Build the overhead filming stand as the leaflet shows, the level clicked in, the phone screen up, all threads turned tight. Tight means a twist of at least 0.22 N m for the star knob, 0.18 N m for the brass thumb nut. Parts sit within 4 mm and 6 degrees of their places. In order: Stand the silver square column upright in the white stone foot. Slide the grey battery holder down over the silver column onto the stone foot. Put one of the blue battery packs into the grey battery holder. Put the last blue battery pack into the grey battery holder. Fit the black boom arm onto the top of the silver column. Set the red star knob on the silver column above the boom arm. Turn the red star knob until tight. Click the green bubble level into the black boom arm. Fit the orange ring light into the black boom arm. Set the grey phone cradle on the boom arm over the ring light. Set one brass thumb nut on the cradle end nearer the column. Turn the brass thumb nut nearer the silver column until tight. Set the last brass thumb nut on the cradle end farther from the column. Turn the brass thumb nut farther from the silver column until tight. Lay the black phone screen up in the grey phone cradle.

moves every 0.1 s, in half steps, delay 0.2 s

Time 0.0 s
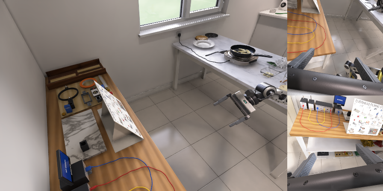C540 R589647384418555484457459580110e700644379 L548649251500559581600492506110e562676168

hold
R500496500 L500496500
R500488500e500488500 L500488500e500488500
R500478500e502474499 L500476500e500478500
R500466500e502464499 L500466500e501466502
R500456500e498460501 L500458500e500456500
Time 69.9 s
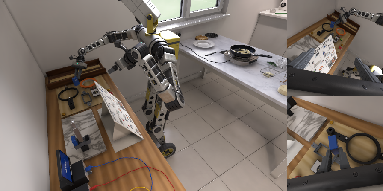C540 R355668513479573435405500531019e422616593 L461602436439559553561492579110e533629392

L502500500 B500500564
R500498500 B500500570
R500498498 L502500500 B500500575
B500500579
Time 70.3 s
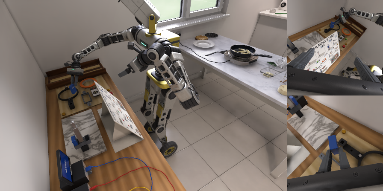C540 R358668486490573433401500515019e411616576 L475602427431559542547492588110e553629396

B500500581
B500500580
B500500578
B500500576
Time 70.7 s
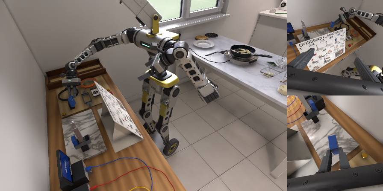C540 R370668449506573432400500492019e401616549 L497602419424559525526492596110e580629407

B500500571
B500500565
B500500557
B500500549
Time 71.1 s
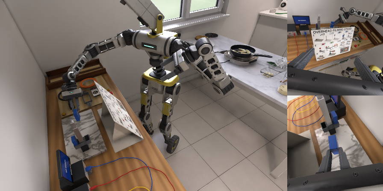C540 R389668417521573435405500470019e396616522 L519602416420559508504492600110e603629423

R499500502 B500500539
L497500501 B500500529
R498500503 B500500517
R498498503
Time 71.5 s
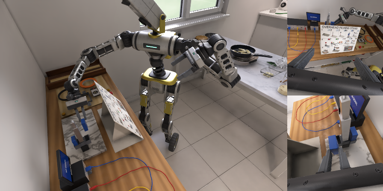C540 R406668399530573439410500456019e397616503 L535602418420559495489492599110e616629436

L498500499
hold
R500500500
hold
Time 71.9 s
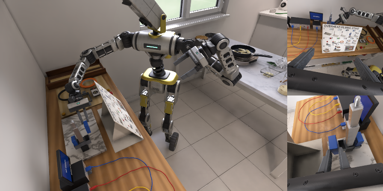C540 R409668396532573440411500453019e397616500 L537602418420559493486492599110e618629439

hold
R498500499
R496504491
R494506482
R492512471501500498500
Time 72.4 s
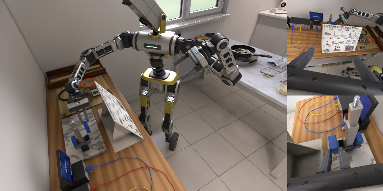C540 R408668396532573440412500453019e397616500 L537602418420559493486492599110e618629439

R489516465501498498500
R490520470
R494520482
R497518493
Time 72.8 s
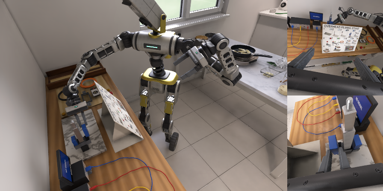C540 R407671390533573441412501453019e401618493 L537602418420559493486492599110e618629439

R500520500
R499526502
R500530500501500498500
R500530500
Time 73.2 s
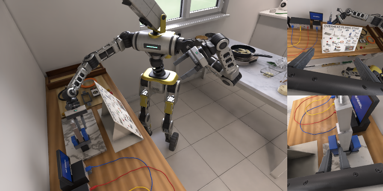C540 R406675388533573441412501453019e404621490 L537602418420559493486492599110e618629439

R502528501
R500516500
R500504500
hold
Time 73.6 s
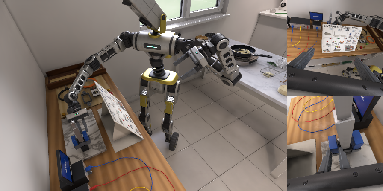C540 R406681388534573441412502453019e406624489 L537602418420559493486492599110e618629439

hold
R500502500500500500510
R499500502
R498492503
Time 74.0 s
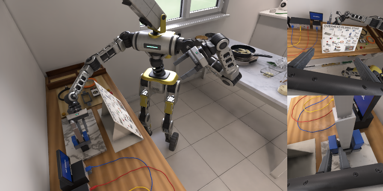C540 R406682388534573441412502453019e406624488 L537602418420559493486492599110e618629439

R496480507
R493466515
R485456521500502500500
R463462533500514500500
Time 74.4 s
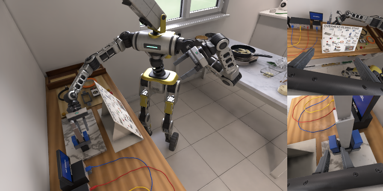C540 R406679389534573441412502453029e405623490 L537602418420559493486492599110e618629439

R438478544502528501525
R424498547502536501500
R424514542502540501500
R428524540503540499500
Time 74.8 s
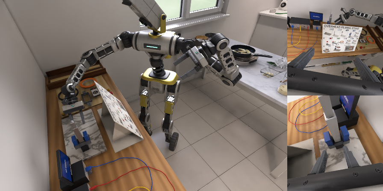C540 R396673397524574437406501465054e398619499 L537602418420559493486492599110e618629439

R431524539503540499500
R433524543502538501500
R434524546503538502500
R437524548504540500500
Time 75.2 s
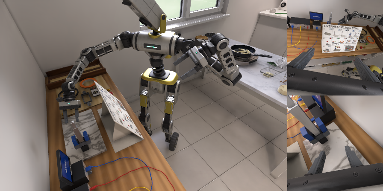C540 R382677405508575434400502490054e394617509 L537602418420559493486492599110e618629439

R441522550503540499500
R443520554503540499500e491488525
R445520555504540498500e494490525
R446520556504540498500e495492523
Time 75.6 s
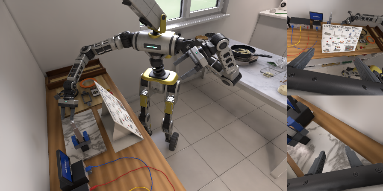C540 R367682417486576437403501522054e392615516 L537602418420559493486492599110e618629439

R450522561506540499500
R453516568504540500500
R457514572503540499500
R460512583501540498500
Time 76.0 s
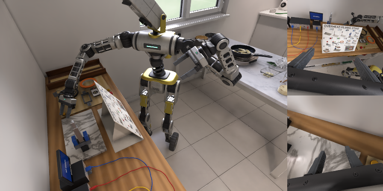C540 R358686427472578444411501546054e391613521 L537602418420559493486492599110e618629439

R467510595502540497500
R478502607503538499500
R489498613503534499500
R495504614501532498500
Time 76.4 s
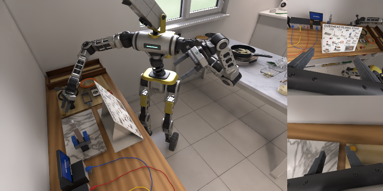C540 R349689448457580458431501572054e391613531 L537602418420559493486492599110e618629439

R500514606500528500500
R501526574500518500500
R502534539500510500500
R500524514
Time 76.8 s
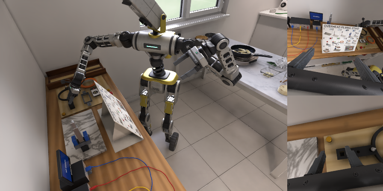C540 R348690471448580469448500586054e392608546 L537602418420559493486492599110e618629439

R501510503
hold
hold
R495512497
R490524494
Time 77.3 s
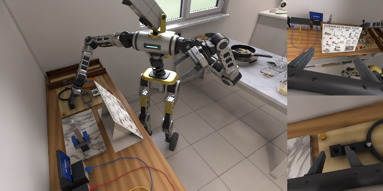C540 R348694474448580470450500587054e392609547 L537602418420559493486492599110e618629439

R485538491
R485544491
R490538494
R497526498
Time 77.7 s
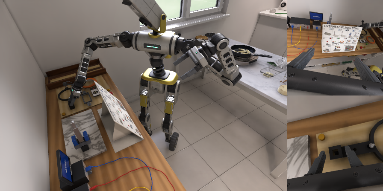C540 R346699473448580470450500587054e392611544 L537602418420559493486492599110e618629439

R498512499
hold
hold
R500500500500500500460
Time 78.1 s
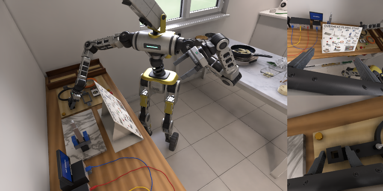C540 R345705472448580470450500587054e392615541 L537602418420559493486492599110e618629439

R500500500500500500460
R500500500500500500460
R500500500500500500490
R500498500500500500490
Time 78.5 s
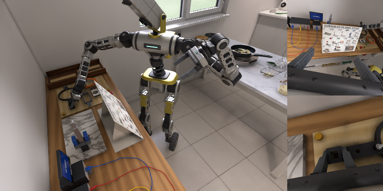C540 R345705472448580470450500587035e392615541 L537602418420559493486492599110e618629439

R500486500500500500490
R502470497
R509450470502498501500e495478497
R521440440502496501500
R527440418502494501500
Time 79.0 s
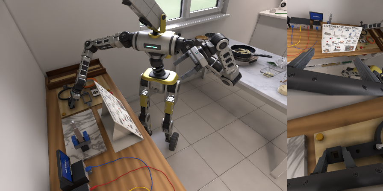C540 R345702472448580470451501587036e392613542 L537602418420559493486492599110e618629439

R531450409500494500500
R533454405500494500500
R536454405502494501500
R540452409502494501500
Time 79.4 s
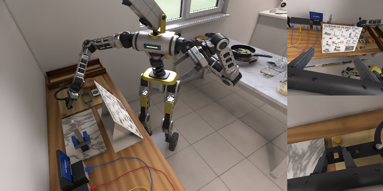C540 R350690456449580468448501585036e391612536 L537602418420559493486492599110e618629439

R543450411501494503500
R549448417
R552444420500496500500
R556442424500496500500
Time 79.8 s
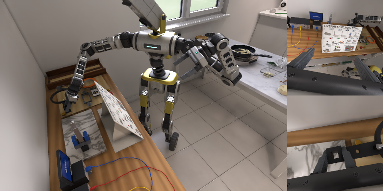C540 R358681437450580467444500583036e391613523 L537602418420559493486492599110e618629439

R559442428e512484439
R561440432502498501500e515480438
R563440436e518480436
R565440437
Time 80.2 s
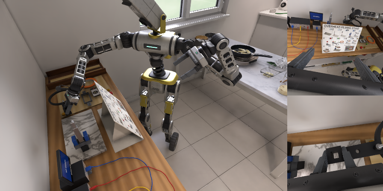C540 R370669420451580465443500582036e393611510 L537602418420559493486492599110e618629439

R567440438
R569440439499504502500
R570440440499506502500
R573440444502506501500
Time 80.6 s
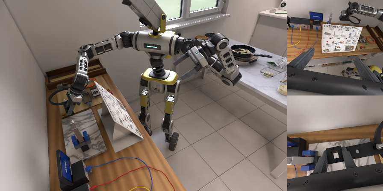C540 R384656407451580466442500582036e397607496 L537602418420559493486492599110e618629439

R573442447502508501500
R574444449502510501500
R570450452500510500500
R557464462499508502500
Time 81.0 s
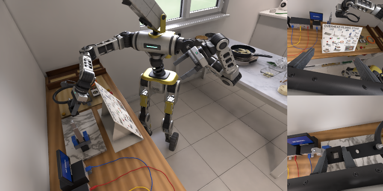C540 R397645396449580468446500584036e407603481 L537602418420559493486492599110e618629439

R537482474
R517494487502502501500
hold
hold
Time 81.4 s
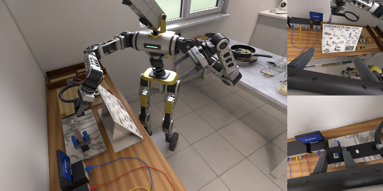C540 R411636386447580471452500588036e418599470 L537602418420559493486492599110e618629439

R487500494
R472502485
R457506478
R450508474
